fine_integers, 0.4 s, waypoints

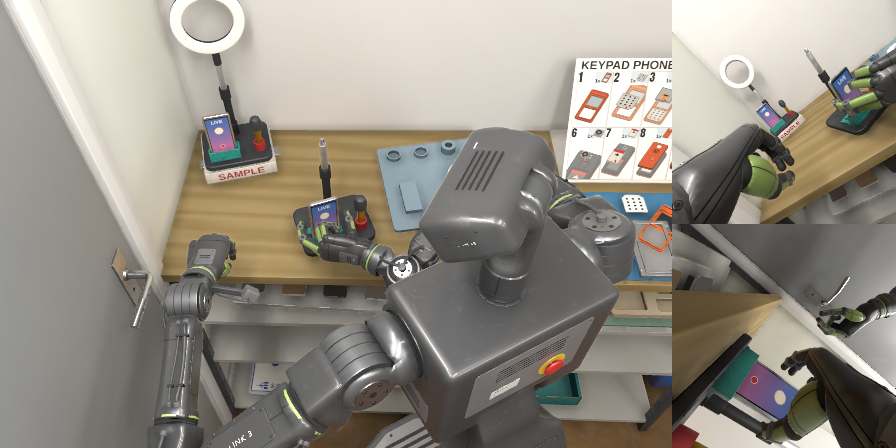R 472 76 103, 99 -14 0, 14 99 -1, 80, tips 15 -1 125, 24 94 125, 6 94 126, -10 41 63, -22 39 56. L 458 302 125, 37 -21 -90, -78 45 -43, 4, tips 15 -37 124, 24 -56 125, 6 -56 125, -10 -40 66, -22 -39 60. Base. Camera -313 385 1148, 57 -24 -78, -45 -89 -5
47195,7644,10335,1013,15654,-1241,8017,1505,-84,12457,2412,9430,12542,585,9436,12552,-975,4086,6307,-2152,3895,5634,45844,30219,12548,-14383,24751,-5495,431,1479,-3712,12418,2351,-5642,12532,631,-5644,12502,-987,-3979,6616,-2151,-3893,6000,0,0,0

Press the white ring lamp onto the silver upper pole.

43617,7198,13335,2540,16350,-1143,5828,1508,1060,12458,2410,8178,12542,585,8184,12554,-975,4035,6563,-2090,3870,5938,45844,30188,12551,-14478,24732,-5473,451,1491,-3669,12405,2360,-5601,12549,631,-5646,12476,-991,-3971,6611,-2130,-3895,6011,8,17,2
